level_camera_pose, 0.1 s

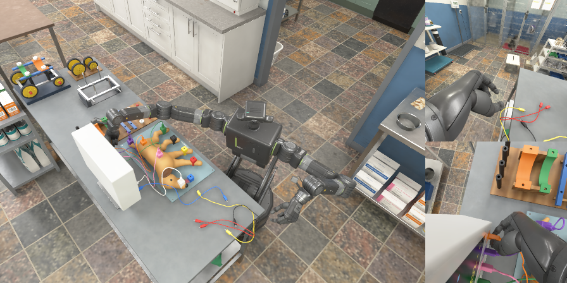R -525 1313 1013, 1 68 -74, -44 66 60, 0, tips 16 38 124, 17 60 126, 7 45 62, -10 43 56, -22 42 51. L 323 1193 587, -66 74 11, 17 0 99, 10, tips 15 -29 125, 15 -64 126, 6 -44 74, -10 -40 66, -22 -39 60. Base. Camera 1446, 3 76 65, 100 -5 0
R369828503501568426456566560000t500500500i500500500m500500500r500500500l500500500 L581798397434574511517500599010t500500500i500500500m500500500r500500500l500500500 B500500500

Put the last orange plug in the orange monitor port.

R370825507501568427454566560000t500499500i499500500 L581798397434574511517500599009t500500499i501499500
